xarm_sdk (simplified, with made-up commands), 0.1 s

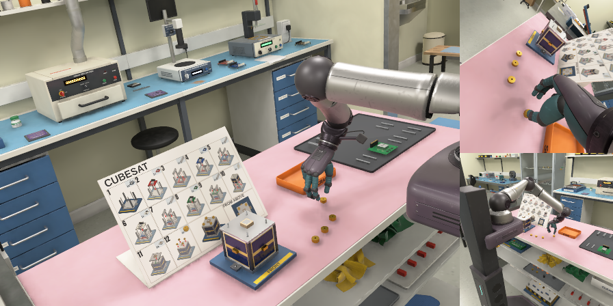R 522 -43 907, 0 0 -100, 5 100 0, 33, tips 15 22 125, 23 70 125, 6 71 125, -10 41 62, -21 39 58. Base. Camera -223 833 1585, 73 -55 -41, -64 -75 -14
arm.set_servo_cartesian([522.2, -43.2, 906.7, 180.0, 0.1, 177.4])
arm.set_gripper_position(295)
arm.move_thumb(15.2, 22.4, 124.6)
arm.move_index(23.1, 70.4, 124.9)
arm.move_middle(6.4, 71.0, 125.3)
arm.move_ring(-9.9, 40.5, 62.1)
arm.move_little(-21.1, 38.7, 58.1)
base.move(0.0, 0.0, 0.0)

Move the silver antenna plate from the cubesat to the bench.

arm.set_servo_cartesian([518.6, 14.8, 942.0, 180.0, 0.1, 178.9])
arm.set_gripper_position(293)
arm.move_thumb(15.5, 22.6, 124.6)
arm.move_index(23.1, 70.5, 124.9)
arm.move_middle(6.4, 70.7, 125.3)
arm.move_ring(-9.9, 40.6, 63.4)
arm.move_little(-20.7, 38.9, 59.2)
